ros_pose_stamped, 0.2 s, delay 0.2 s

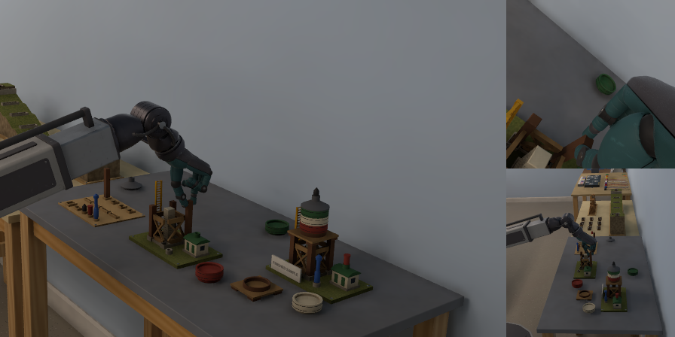R 705 -81 110, 0 1 -100, 99 -13 0, 0, tips 15 39 122, 16 61 122, 7 32 71, -8 28 65, -16 30 56. Base. Camera -386 -1318 678, 69 66 -28, 70 -71 5
pose: {position: {x: 0.7050, y: -0.0814, z: 0.1105}, orientation: {x: -0.751, y: -0.661, z: -0.004, w: 0.003}}
gripper: {position: 0.0000}
thumb: {thumb_x: 0.0153, thumb_y: 0.0388, thumb_z: 0.1218}
index: {index_x: 0.0160, index_y: 0.0606, index_z: 0.1219}
middle: {middle_x: 0.0069, middle_y: 0.0320, middle_z: 0.0705}
ring: {ring_x: -0.0077, ring_y: 0.0282, ring_z: 0.0646}
little: {little_x: -0.0165, little_y: 0.0305, little_z: 0.0561}
base: {forward: 0.0000, left: 0.0000, turn_left: 0.000}

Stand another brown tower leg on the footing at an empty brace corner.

pose: {position: {x: 0.7018, y: -0.0761, z: 0.1042}, orientation: {x: -0.755, y: -0.656, z: -0.005, w: 0.003}}
gripper: {position: 0.0002}
thumb: {thumb_x: 0.0173, thumb_y: 0.0535, thumb_z: 0.1159}
index: {index_x: 0.0182, index_y: 0.0464, index_z: 0.1179}
middle: {middle_x: 0.0068, middle_y: 0.0322, middle_z: 0.0711}
ring: {ring_x: -0.0078, ring_y: 0.0283, ring_z: 0.0629}
little: {little_x: -0.0160, little_y: 0.0304, little_z: 0.0569}
base: {forward: 0.0000, left: 0.0001, turn_left: 0.000}
